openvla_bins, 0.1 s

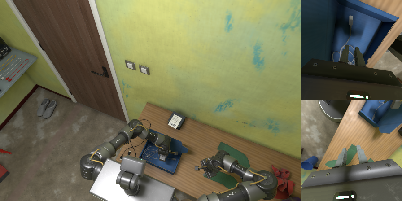R 340 457 1429, -11 47 88, -36 -84 41, 30. L 108 434 1719, 8 45 89, -33 86 -40, 18. Base. Camera 1793, -5 -52 -85

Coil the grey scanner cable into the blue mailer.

128 128 128 128 128 128 71 136 133 136 127 125 121 42 128 128 128
